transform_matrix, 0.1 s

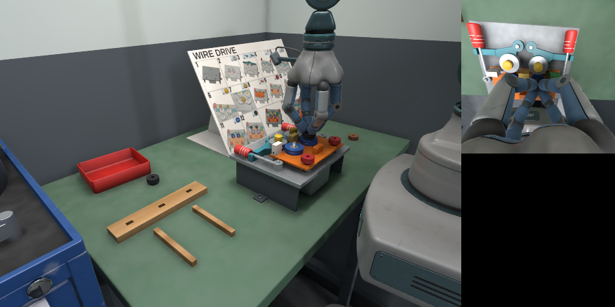R 333 -57 132, -1 -1 -100, -77 -64 2, 10, tips 0 -15 156, 14 0 156, 0 14 156, -15 0 156. Base. Camera 133 524 364, 52 -72 -45, -82 -58 -1
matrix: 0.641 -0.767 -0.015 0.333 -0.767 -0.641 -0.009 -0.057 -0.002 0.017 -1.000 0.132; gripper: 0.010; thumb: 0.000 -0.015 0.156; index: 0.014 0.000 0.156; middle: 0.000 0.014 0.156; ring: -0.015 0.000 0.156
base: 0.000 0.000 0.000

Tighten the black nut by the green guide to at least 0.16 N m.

matrix: 0.798 -0.603 0.005 0.358 -0.603 -0.798 -0.004 -0.037 0.006 0.000 -1.000 0.150; gripper: 0.020; thumb: 0.000 -0.026 0.158; index: 0.025 0.000 0.157; middle: 0.000 0.025 0.157; ring: -0.025 0.000 0.157
